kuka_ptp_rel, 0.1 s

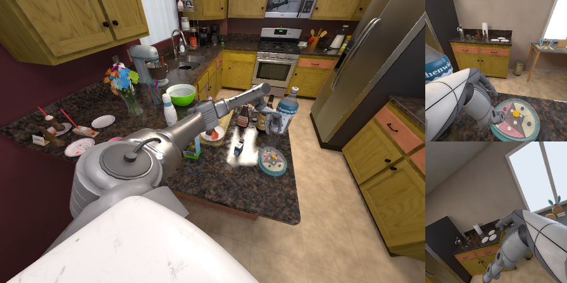R joints 15 99 48 132 -112 100 -52, 443 -395 667, 89 20 -42, 27 -95 13, 104, tips 9 -10 133, 25 112 135, 7 113 135, -11 113 131. L joints 59 37 -36 51 100 -72 -15, 768 215 179, -36 -43 -83, -80 60 3, 23, tips 14 -23 134, 16 -79 135, 7 -47 80, -11 -43 71. Torso joints 915. Base. Head 43 45. Camera 115 55 701, 51 48 -71, 69 -73 0

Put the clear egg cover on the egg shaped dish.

L: PTP_REL {A1 0.17, A2 0.04, A3 0.08, A4 -0.17, A5 0.02, A6 -0.20, A7 -0.03}
L: GRIP(23.7)
